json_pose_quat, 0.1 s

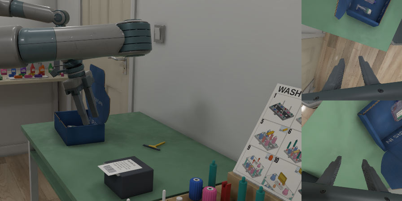R 457 -258 901, 23 -18 -96, 93 34 16, 59. L 656 192 992, 0 0 -100, -99 -13 0, 40. Base. Camera -405 -1275 1298, 74 63 -24, 65 -76 4
{"right": {"position": [0.457, -0.258, 0.901], "rotation": [0.147, 0.574, 0.805, -0.006], "gripper": 0.059}, "left": {"position": [0.656, 0.192, 0.992], "rotation": [0.001, 0.752, -0.659, -0.001], "gripper": 0.040}, "base": [0.000, 0.000, 0.000]}

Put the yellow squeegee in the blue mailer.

{"right": {"position": [0.455, -0.297, 0.901], "rotation": [0.140, 0.658, 0.740, -0.005], "gripper": 0.063}, "left": {"position": [0.656, 0.193, 0.992], "rotation": [0.000, 0.752, -0.659, -0.001]}, "base": [0.000, 0.000, 0.001]}
